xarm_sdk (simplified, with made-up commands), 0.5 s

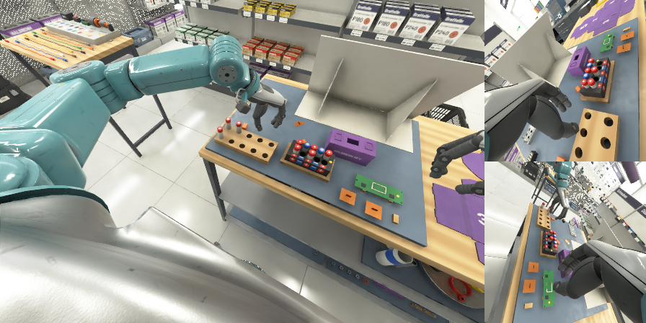R 444 -227 210, 0 0 -100, 57 82 0, 22, tips 15 28 124, 24 66 126, 7 65 125. L 512 148 118, 1 -3 -100, -78 63 -2, 34, tips 15 -22 124, 24 -71 126, 7 -71 125. Base. Camera 137 34 477, 50 27 -82, 47 -88 0
right.set_servo_cartesian([443.8, -226.8, 210.1, -180.0, 0.1, 145.2])
right.set_gripper_position(199)
right.move_thumb(14.8, 27.9, 124.3)
right.move_index(23.9, 65.7, 125.8)
right.move_middle(6.5, 65.1, 125.3)
left.set_servo_cartesian([511.7, 148.0, 117.7, -178.6, -0.7, -129.2])
left.set_gripper_position(301)
left.move_thumb(15.2, -22.3, 124.4)
left.move_index(23.7, -71.3, 125.8)
left.move_middle(6.9, -71.2, 125.3)
base.move(0.0, 0.0, 0.0)

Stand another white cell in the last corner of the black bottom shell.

right.set_servo_cartesian([443.9, -226.9, 209.9, -179.9, 0.1, 145.2])
right.set_gripper_position(197)
right.move_thumb(14.9, 27.3, 124.3)
right.move_index(23.9, 65.8, 125.8)
right.move_middle(6.5, 64.9, 125.2)
left.set_servo_cartesian([516.4, 243.7, 90.6, -180.1, -0.4, -148.2])
left.set_gripper_position(303)
left.move_thumb(15.4, -22.1, 124.3)
left.move_index(23.5, -72.1, 125.5)
left.move_middle(6.9, -71.3, 125.3)
base.move(0.0, 0.1, 0.0)
